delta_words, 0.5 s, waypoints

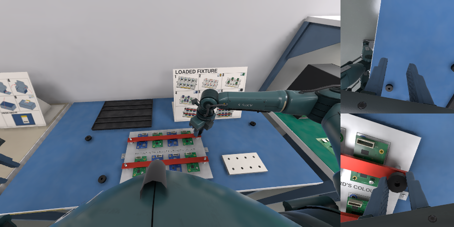R 140 468 326, -1 100 1, 82 0 57, 28. L -468 348 106, 0 100 0, -8 0 100, 32. Base. Camera 536, 0 72 70, 100 0 0

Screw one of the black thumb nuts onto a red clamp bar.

R down 4 cw 17 close 28 L right 0 B500500500
